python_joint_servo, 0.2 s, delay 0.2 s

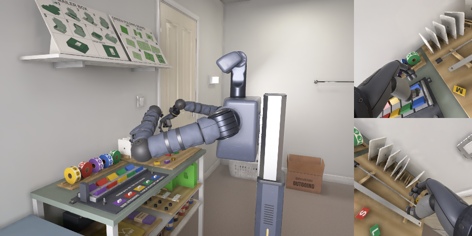R joints 67 62 -59 109 -123 77 -135, 570 -307 139, 0 0 -100, 100 -4 0, 29, tips 15 25 124, 24 68 126, 6 68 125, -10 40 66, -21 39 59. L joints 69 23 -63 106 39 -98 63, 559 47 135, 0 0 -100, -100 4 0, 28, tips 15 -25 124, 24 -68 126, 6 -68 125, -10 -40 66, -21 -39 59. Torso joints 681. Base. Camera -113 1124 492, 38 -91 -16, -92 -38 0
right.servo_j([1.169, 1.086, -1.026, 1.897, -2.144, 1.336, -2.358])
right.gripper.move(0.029)
right.move_thumb(0.015, 0.025, 0.124)
right.move_index(0.024, 0.068, 0.126)
right.move_middle(0.006, 0.068, 0.125)
right.move_ring(-0.010, 0.040, 0.066)
right.move_little(-0.021, 0.039, 0.059)
left.servo_j([1.199, 0.408, -1.097, 1.855, 0.687, -1.714, 1.106])
left.gripper.move(0.028)
left.move_thumb(0.015, -0.025, 0.124)
left.move_index(0.024, -0.068, 0.126)
left.move_middle(0.006, -0.068, 0.125)
left.move_ring(-0.010, -0.040, 0.066)
left.move_little(-0.021, -0.039, 0.059)
torso.move(0.681)
base.move(0.000, 0.000, 0.000)

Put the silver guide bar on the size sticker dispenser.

right.servo_j([1.047, 1.214, -1.040, 1.878, -2.146, 1.152, -2.411])
right.gripper.move(0.028)
right.move_index(0.024, 0.068, 0.125)
left.servo_j([1.169, 0.194, -1.194, 1.667, 0.568, -1.655, 1.161])
left.move_index(0.024, -0.068, 0.125)
